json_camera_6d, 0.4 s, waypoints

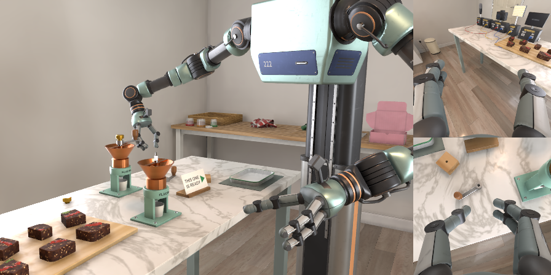R -234 31 1558, 35 91 -24, -72 9 -69, 40, tips 0 -29 146, 12 27 146, -12 28 146. L 109 148 666, -91 33 -24, -30 -13 94, 126, tips 0 75 145, 12 -74 147, -12 -74 147. Base. Camera 422, 1 -99 -16
{"right": {"position": [-0.234, 0.031, 1.558], "rotation": [0.602, -0.414, -0.683, -0.718, 0.094, -0.690], "gripper": 0.040, "thumb": [0.000, -0.029, 0.146], "index": [0.012, 0.027, 0.146], "middle": [-0.012, 0.028, 0.146]}, "left": {"position": [0.109, 0.148, 0.666], "rotation": [-0.275, -0.936, -0.219, -0.300, -0.132, 0.945], "gripper": 0.126, "thumb": [0.000, 0.075, 0.145], "index": [0.012, -0.074, 0.147], "middle": [-0.012, -0.074, 0.147]}, "base": [0.000, 0.000, 0.000]}

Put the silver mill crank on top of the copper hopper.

{"right": {"position": [-0.159, 0.086, 1.607], "rotation": [0.626, -0.471, -0.621, -0.655, 0.114, -0.747], "gripper": 0.040, "thumb": [0.000, -0.029, 0.145], "index": [0.012, 0.028, 0.146], "middle": [-0.012, 0.028, 0.146]}, "left": {"position": [0.109, 0.148, 0.666], "rotation": [-0.276, -0.936, -0.219, -0.301, -0.132, 0.945], "gripper": 0.126, "thumb": [0.000, 0.075, 0.145], "index": [0.012, -0.074, 0.147], "middle": [-0.012, -0.074, 0.147]}, "base": [0.000, 0.000, 0.000]}
